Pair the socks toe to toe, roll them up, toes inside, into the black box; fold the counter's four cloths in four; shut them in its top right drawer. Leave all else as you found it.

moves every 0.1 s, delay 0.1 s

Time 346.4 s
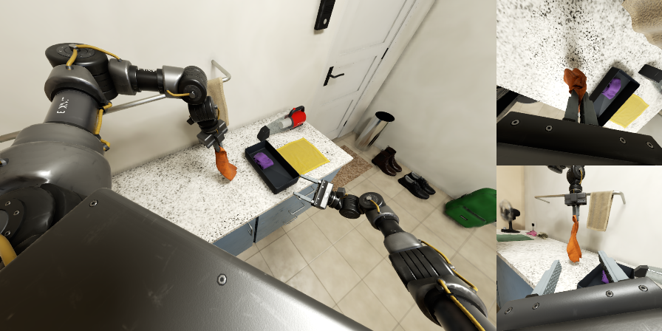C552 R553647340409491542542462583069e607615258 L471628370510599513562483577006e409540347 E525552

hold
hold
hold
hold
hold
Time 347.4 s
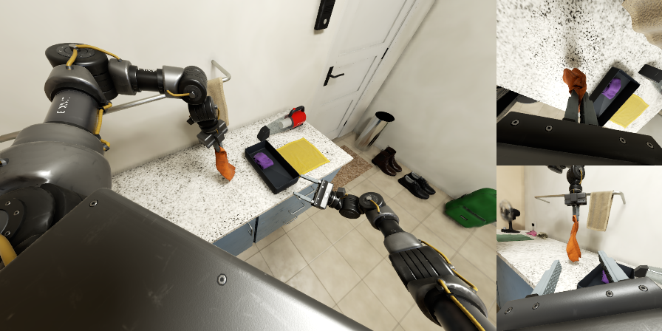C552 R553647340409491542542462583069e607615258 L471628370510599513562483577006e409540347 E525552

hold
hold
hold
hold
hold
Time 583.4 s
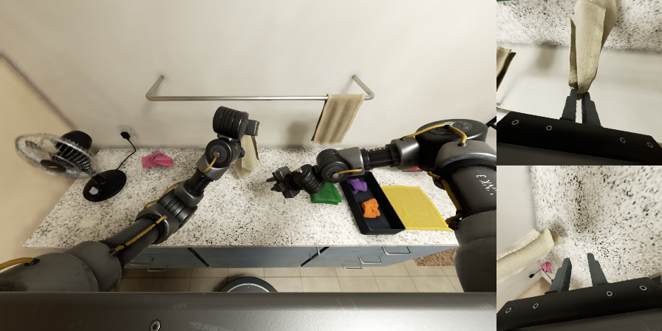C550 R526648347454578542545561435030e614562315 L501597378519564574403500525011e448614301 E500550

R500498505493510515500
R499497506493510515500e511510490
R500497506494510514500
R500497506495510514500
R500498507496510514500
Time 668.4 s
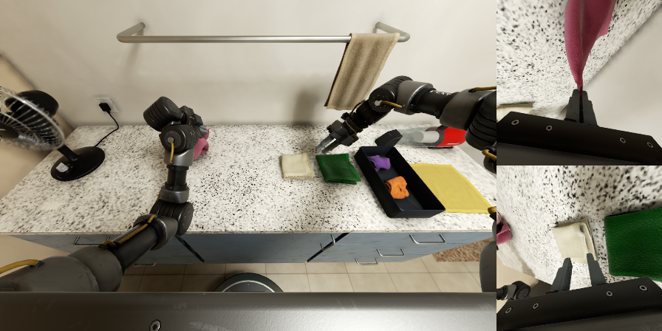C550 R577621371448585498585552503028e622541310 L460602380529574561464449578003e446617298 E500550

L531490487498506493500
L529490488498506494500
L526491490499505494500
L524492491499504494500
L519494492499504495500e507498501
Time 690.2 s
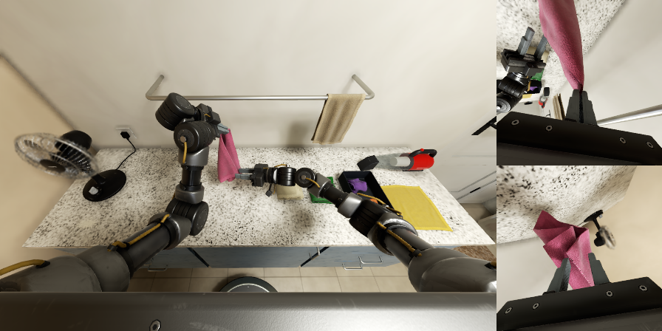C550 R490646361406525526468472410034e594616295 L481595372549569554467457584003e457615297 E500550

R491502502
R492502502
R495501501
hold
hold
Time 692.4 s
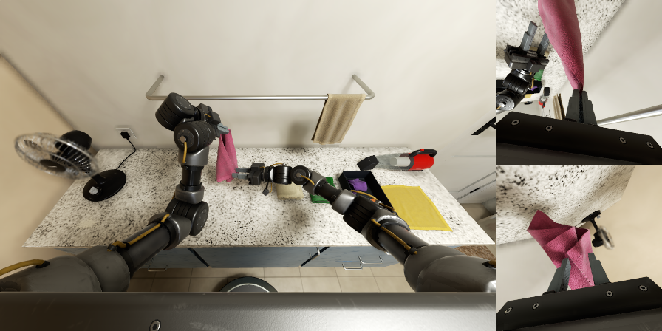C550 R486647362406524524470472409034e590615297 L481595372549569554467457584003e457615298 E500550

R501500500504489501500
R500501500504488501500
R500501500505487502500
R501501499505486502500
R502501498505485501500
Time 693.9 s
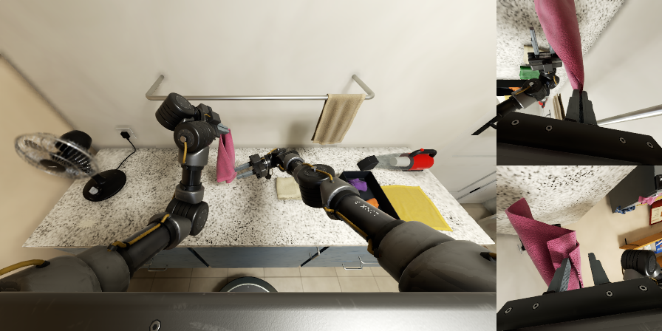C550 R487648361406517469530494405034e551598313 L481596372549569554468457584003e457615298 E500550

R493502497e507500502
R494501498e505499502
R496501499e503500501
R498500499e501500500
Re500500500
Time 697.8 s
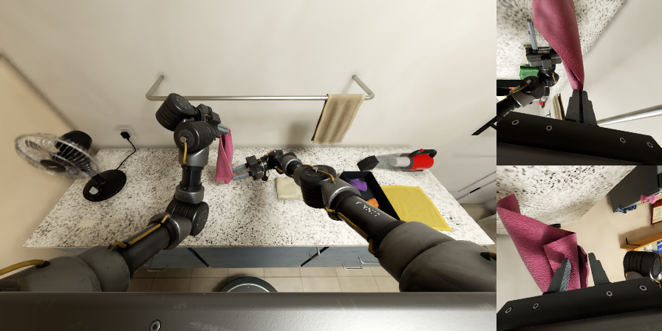C550 R483649359406517470530494405034e553598313 L481596372549569554467457584003e458615297 E500550

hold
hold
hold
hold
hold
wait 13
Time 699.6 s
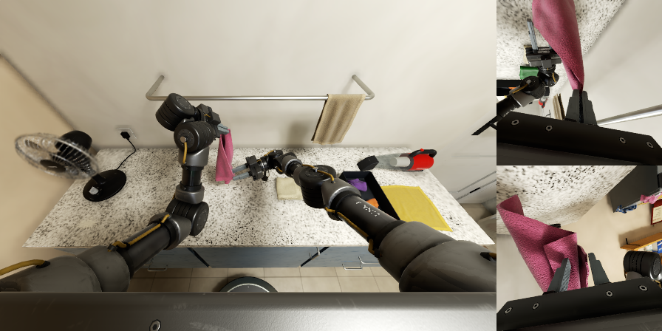C550 R483649359406517470530494405034e553598313 L481596372549569554467457584003e458615297 E500550

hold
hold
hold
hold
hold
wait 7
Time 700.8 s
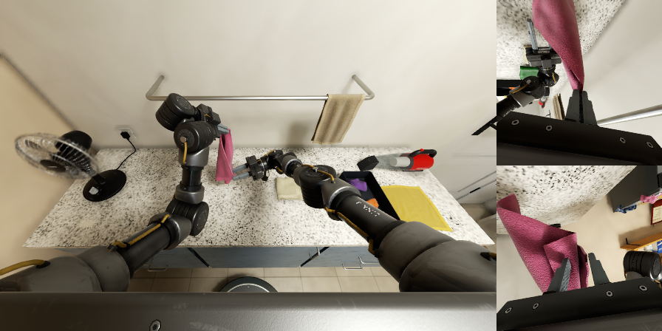C550 R483649359406517470530494405034e553598313 L481596372549569554467457584003e458615297 E500550

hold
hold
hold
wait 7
R500499498
R500499496
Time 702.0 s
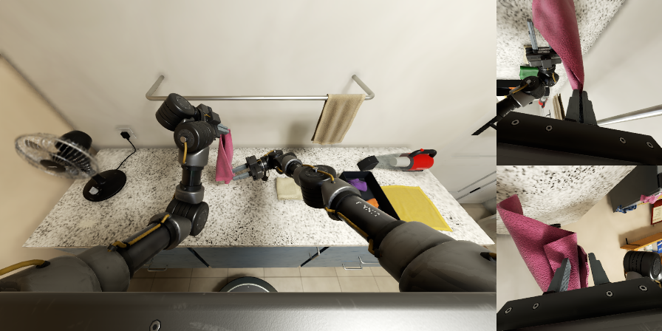C550 R483649359406517470530494405034e553598313 L481596372549569554467457584003e458615297 E500550

R501498494
R501497493
R499497493
R497498493
R497499493
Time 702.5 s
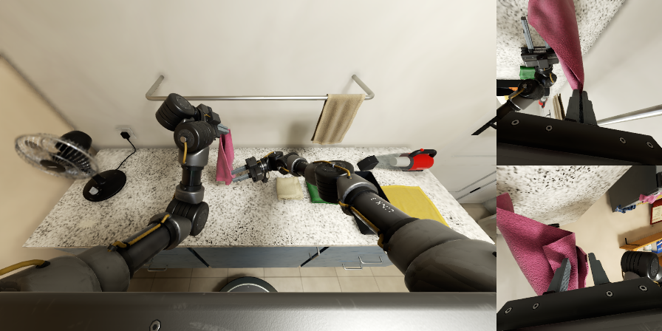C550 R483648356406517470530494405034e564596315 L481596372549569554468457584003e457615297 E500550

R498499494
R499499497
hold
hold
hold
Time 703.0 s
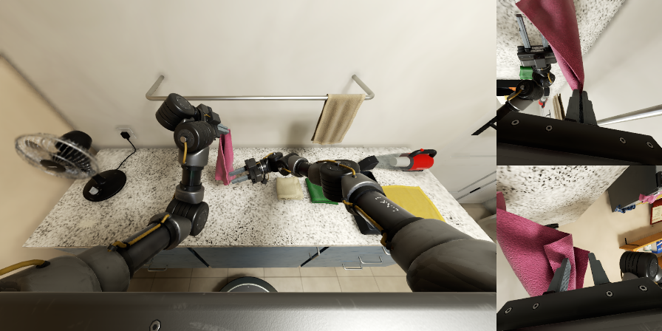C550 R482648354406517470530494405034e568595316 L481596372549569554467457584003e457615297 E500550

hold
hold
hold
hold
hold
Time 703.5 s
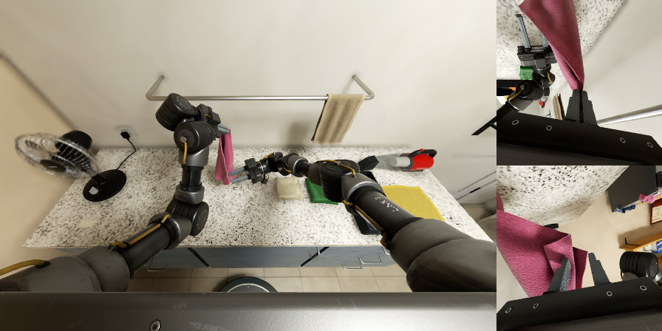C550 R482648354406517470530494405034e568595316 L481596372549569554467457584003e458615297 E500550

hold
hold
hold
hold
hold
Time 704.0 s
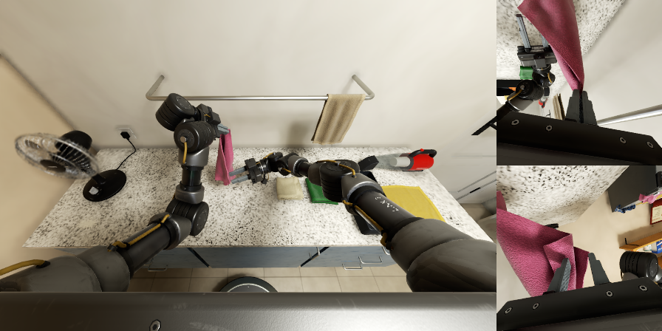C550 R482648354406517470530494405034e568595316 L481596372549569554467457584003e458615297 E500550

hold
hold
hold
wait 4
R505499502
R510498504
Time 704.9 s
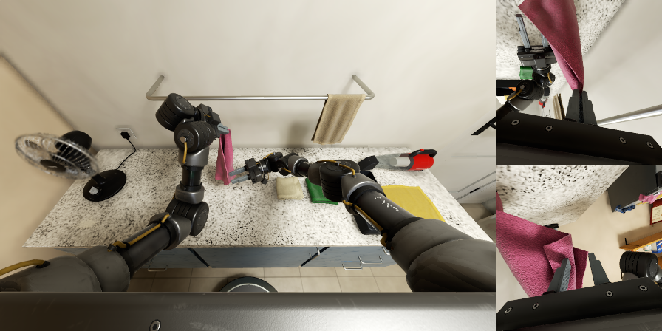C550 R482648354406517470530494405034e568595316 L481596372549569554467457584003e458615297 E500550

R513498506
R513497506
R514497506
R514497506
R513498505500502499500
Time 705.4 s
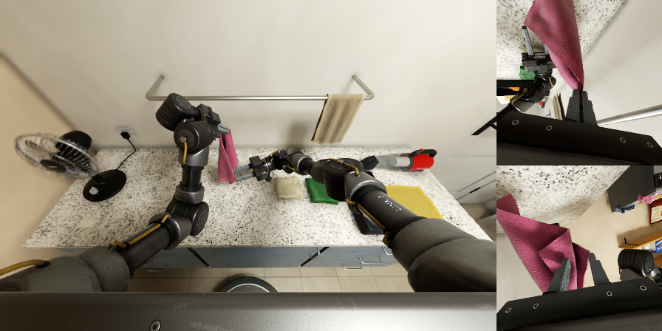C550 R488647357406517470530494405034e570594316 L481596372549569554467457584003e458615297 E500550

R511498503500504499500
R507497499500509499500
R502497495500514498500
R501496492500516497500
R501496492500518497500
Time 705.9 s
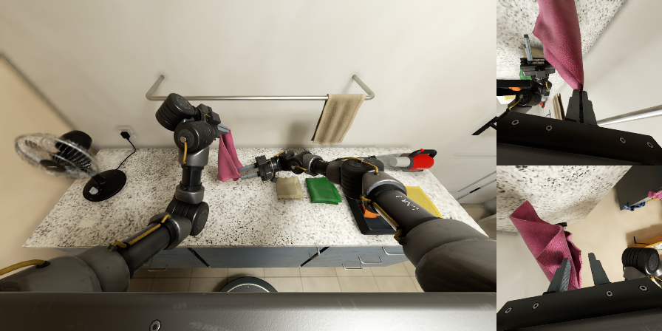C550 R493645357403520485514493401034e590593314 L481596372549569554468457584003e458615297 E500550

R501496492500518497500
R501496492500518497500
R501496492500518497500
R502496492500518497500e522506486
R502497492500518498500e517507487
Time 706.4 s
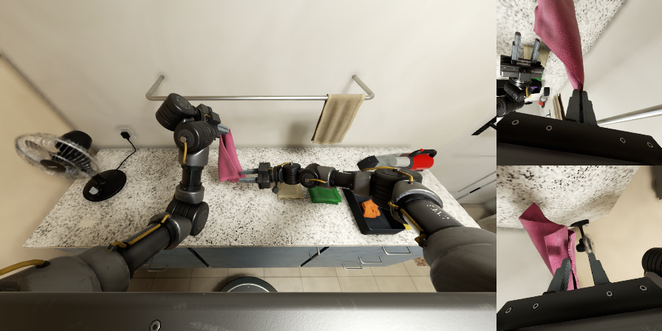C550 R493644354404525514484494401034e604595308 L481596372549569554467457584003e458615297 E500550

R502497493500518498500
R502497492500517497500
R502496493501517497500
R502498493501516497500
R503498493500515498500
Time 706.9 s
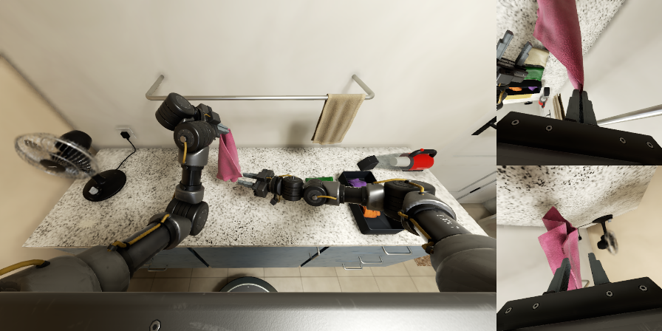C550 R495641349416530546451496413034e610601300 L481595372549569554468457584003e457615298 E500550

R503497494500514498500
R503497494500514498500
R502497494500513498500e492514492
R502498494500512498500e490515493
R502498494500512498500e488517491
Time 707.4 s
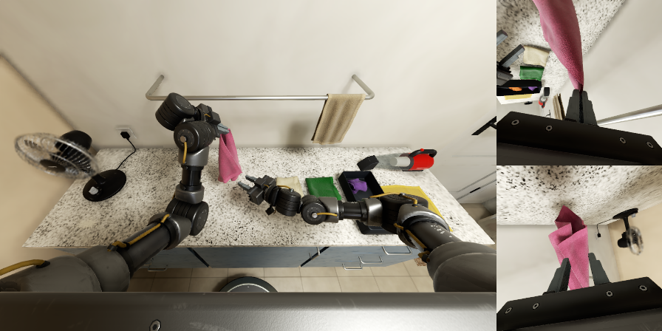C550 R496640346430532564432498426034e608607296 L481596372549569554468457584003e457615298 E500550

R502498494500511498500
hold
hold
hold
hold
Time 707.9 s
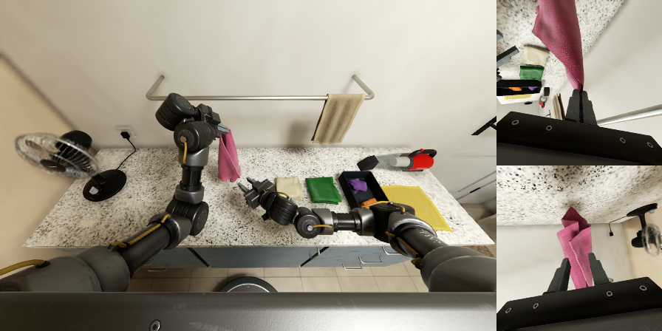C550 R497639344440534573423500437034e604613293 L481596372549569554467457584003e458615298 E500550

R500500500
hold
R500500499500501500500
hold
hold
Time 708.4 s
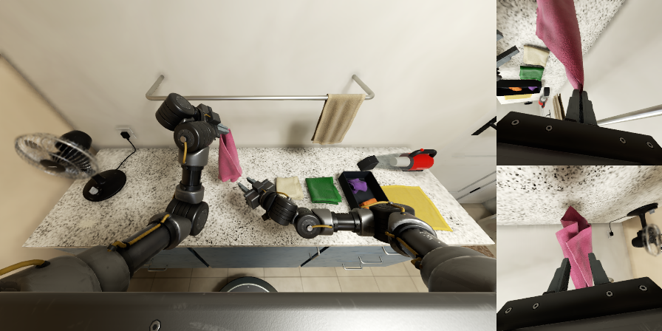C550 R497639344441534573422500437034e604614292 L481596372549569554467457584003e458615298 E500550

hold
hold
hold
hold
hold
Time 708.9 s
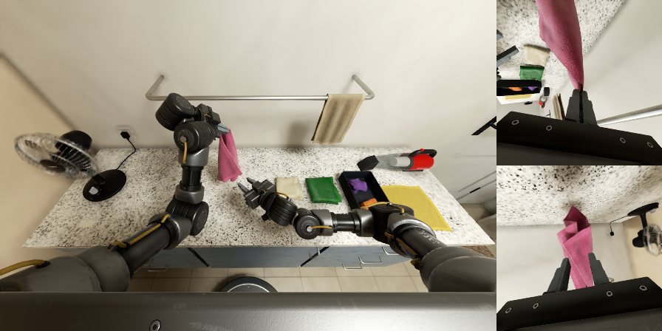C550 R497639344441534573422500437034e604614292 L481596372549569554467457584003e457615297 E500550

hold
hold
hold
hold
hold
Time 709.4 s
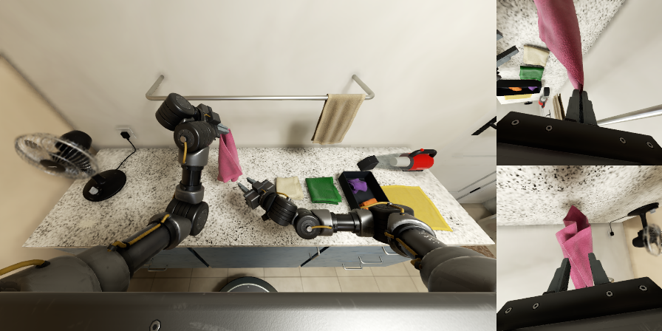C550 R497639344441534573422500437034e604614292 L481596372549569554467457584003e457615297 E500550

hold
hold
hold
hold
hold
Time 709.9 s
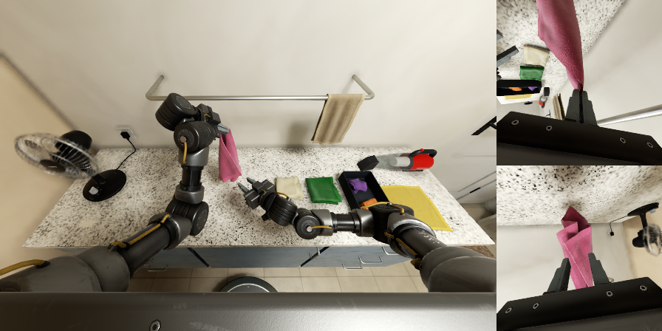C550 R497639344441534573422500437034e604614292 L481596372549569554467457584003e458615297 E500550

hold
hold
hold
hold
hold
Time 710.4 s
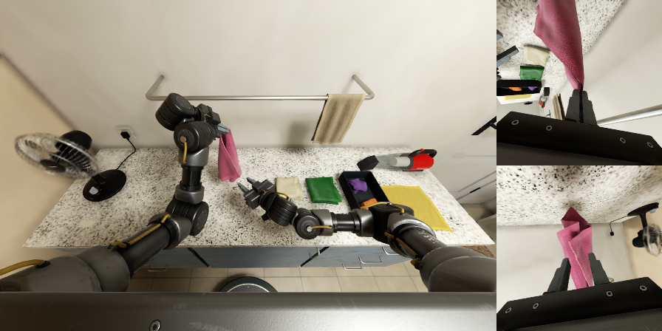C550 R497639344441534573422500437034e604614292 L481596372549569554467457584003e458615297 E500550

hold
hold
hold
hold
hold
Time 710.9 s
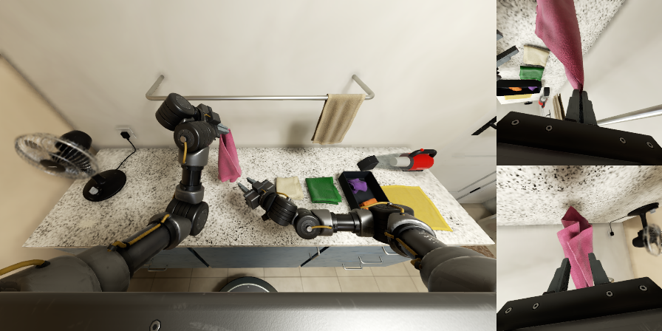C550 R497639344441534573422500437034e604614292 L481596372549569554467457584003e458615298 E500550

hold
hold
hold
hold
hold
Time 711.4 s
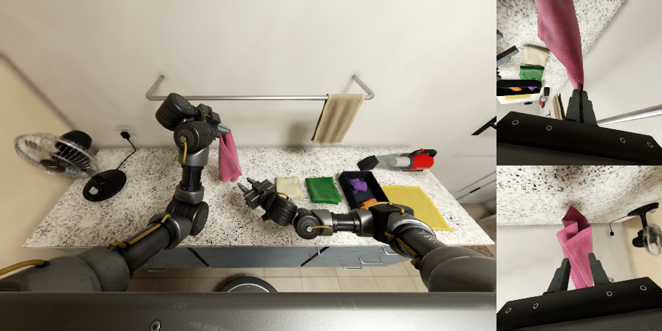C550 R497639344441534573422500437034e604614292 L481596372549569554467457584003e458615297 E500550

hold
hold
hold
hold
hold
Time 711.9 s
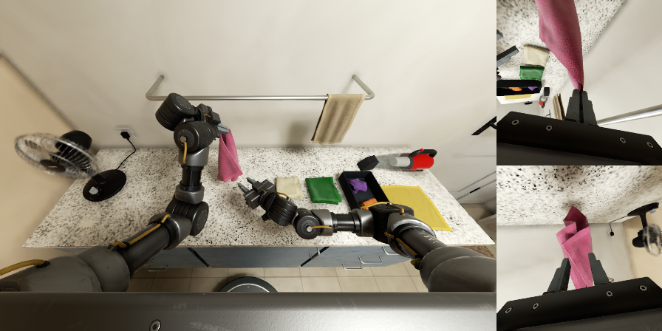C550 R497639344441534573422500437034e604614292 L481596372549569554467457584003e458615297 E500550

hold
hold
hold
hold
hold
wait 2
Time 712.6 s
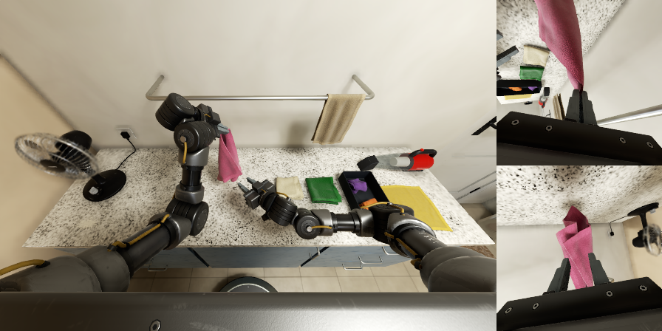C550 R497639344441534573422500437034e604614292 L481596372549569554467457584003e458615297 E500550

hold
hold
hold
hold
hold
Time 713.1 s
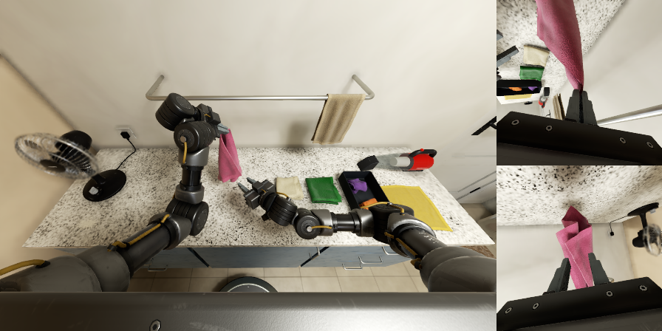C550 R497639344441534573422500437034e604614292 L481596372549569554467457584003e458615297 E500550

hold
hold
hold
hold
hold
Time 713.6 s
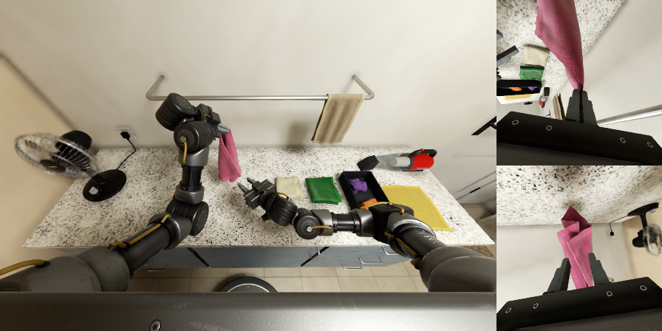C550 R497639344441534573422500437034e604614292 L481596372549569554467457584003e458615297 E500550

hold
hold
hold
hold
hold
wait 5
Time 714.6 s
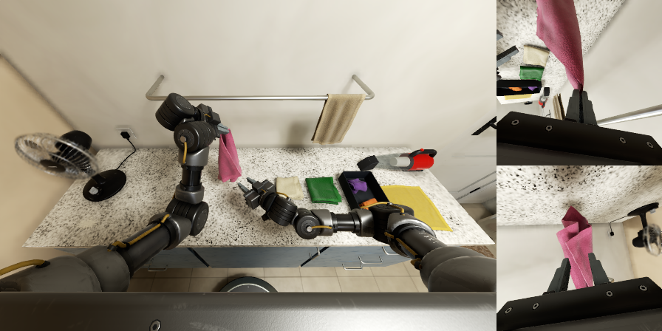C550 R497639344441534573422500437034e604614292 L481596372549569554467457584003e458615297 E500550

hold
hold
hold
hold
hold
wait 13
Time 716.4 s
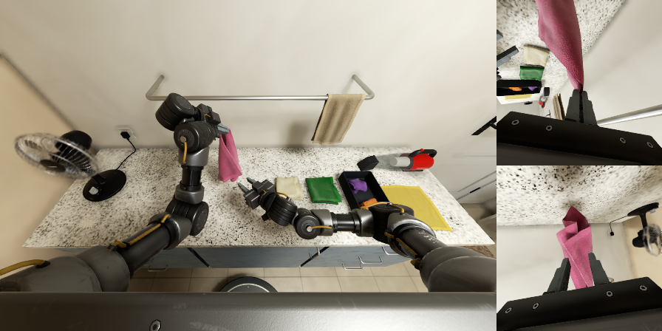C550 R497639344441534573422500437034e604614292 L481596372549569554467457584003e458615297 E500550

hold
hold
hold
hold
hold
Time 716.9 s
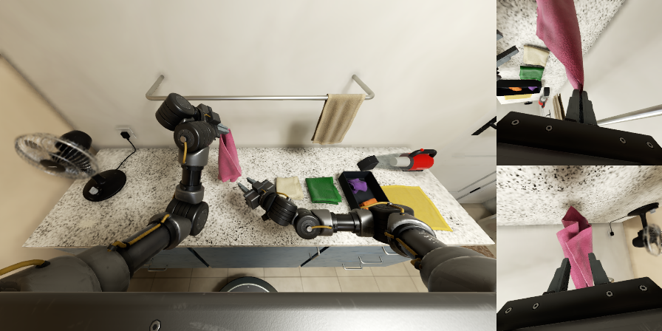C550 R497639344441534573422500437034e604614292 L481596372549569554467457584003e458615297 E500550

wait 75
R500500503501495501494
R501501507501490502500
R502503509501488502500
R502503508501487502500
R502503508501487502500
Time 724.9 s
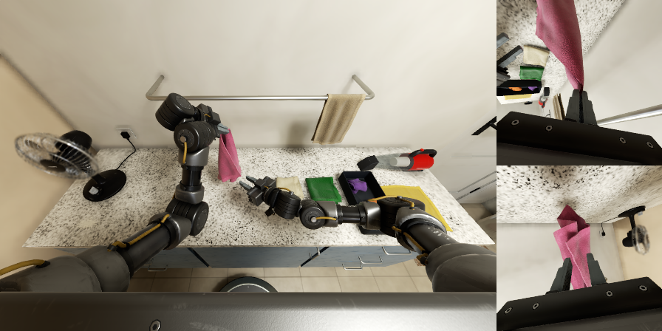C550 R497640347431531565431499427028e608609295 L481596372549569554467457584003e457615297 E500550

R502502509501486502500
R502503509501484502500
R502503510501483502500
R503504510501483502500e500483513
R503504511501482503500e496484514
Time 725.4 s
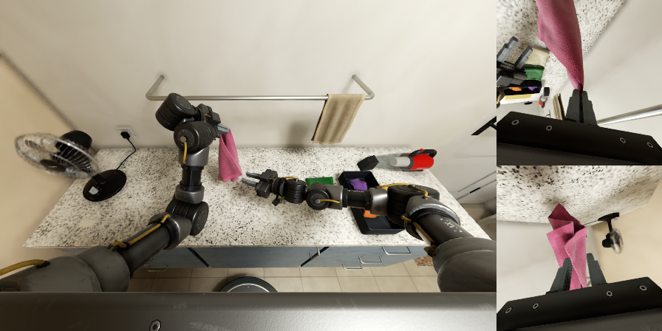C550 R498642353413527541457498410028e612598301 L481596372549569554467457584003e457615298 E500550

R503503511502482503500
R503503510502481503500
R503503510502482503500
R502502510501484502500
R495503506501490501500
